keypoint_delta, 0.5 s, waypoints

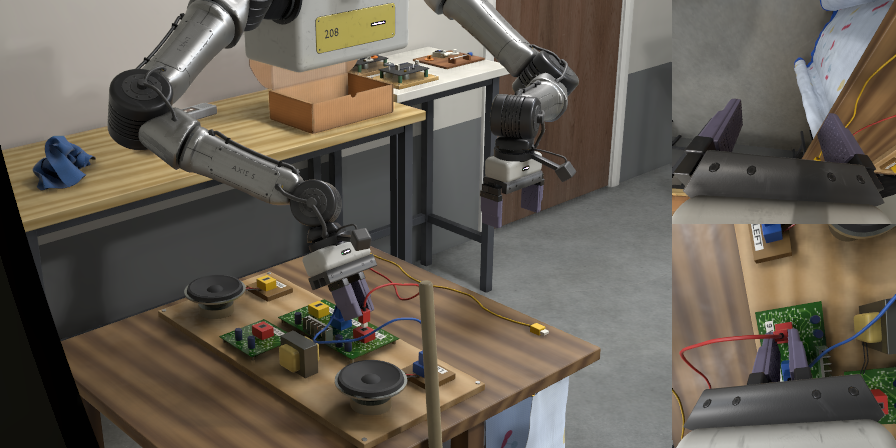R 15 741 1462, 34 85 -40, -77 0 -64, 14. L 294 701 1751, 0 100 0, -76 0 -65, 94. Base. Camera 807, -1 38 93, 100 2 0

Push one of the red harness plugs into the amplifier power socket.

R501507500487502493508502511 L500500500 B500500500
